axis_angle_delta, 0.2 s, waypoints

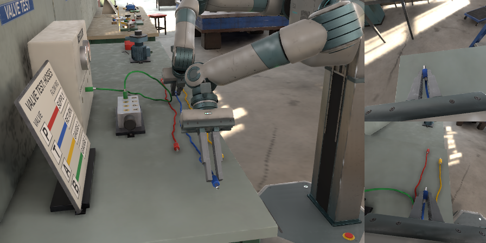R 604 -103 42, 3 -71 -71, -100 -4 0, 14. L 615 627 61, 2 66 -75, 100 1 3, 14. Base. Camera 805 1400 526, -14 -92 -38, -99 16 -2

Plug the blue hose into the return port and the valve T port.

right position: -0.8 0.5 4.6; rotation: -0.01 0.00 1.00 5.8; gripper: 0.0
left position: -2.2 -1.1 6.1; rotation: -0.84 -0.36 0.40 7.6; gripper: 0.0
base: 0.0 0.0 0.0
